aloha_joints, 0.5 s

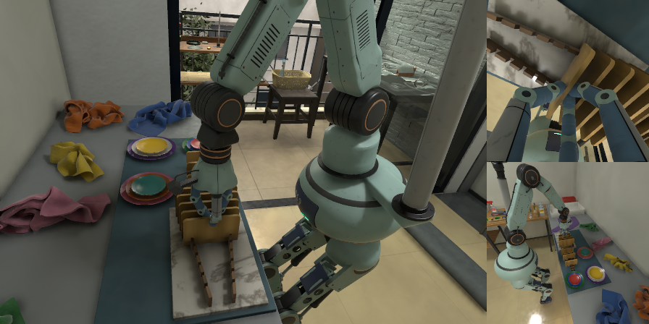R joints -22 15 122 -3 34 114, 353 154 101, 0 3 -100, 0 -100 -3, 1, tips 0 -11 147, 6 5 146, -5 5 146. Torso joints 243. Base. Camera 440 627 548, -24 -81 -53, -97 23 9
[-0.377, 0.258, 2.126, -0.060, 0.593, 1.997, 0.01, 0.000, -0.011, 0.147, 0.006, 0.005, 0.146, -0.005, 0.005, 0.146, 0.243, 0.000, 0.000, 0.000]

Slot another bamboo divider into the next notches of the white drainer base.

[-0.382, 0.269, 2.124, -0.062, 0.586, 2.004, 0.06, 0.000, -0.016, 0.147, 0.009, 0.007, 0.146, -0.009, 0.007, 0.146, 0.243, 0.000, 0.000, 0.000]
